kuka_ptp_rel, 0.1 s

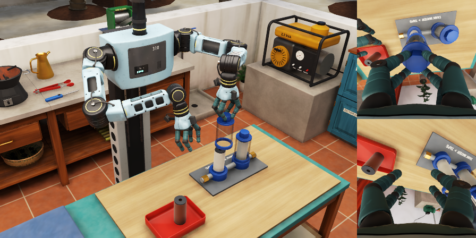R joints 65 28 -69 104 -123 90 134, 500 -43 243, 28 13 -95, -40 92 1, 53, tips 19 -35 131, 19 34 131, -19 34 131, -19 -34 131. L joints 89 26 -76 82 -95 103 136, 532 110 342, 2 1 -100, 14 99 1, 18, tips 19 17 130, 19 -18 130, -19 -17 130, -19 17 130. Torso joints 808. Base. Camera 1387 -754 1065, -69 50 -53, 58 81 1

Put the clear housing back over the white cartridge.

R: PTP_REL {A1 0.04, A2 1.16, A3 0.56, A4 0.95, A5 0.58, A6 0.38, A7 0.41}
L: PTP_REL {A1 -1.07, A2 0.13, A3 -0.83, A4 0.10, A5 -0.65, A6 -1.38, A7 -0.07}
L: GRIP(3.4)
SET_torso({t1 -2.4})
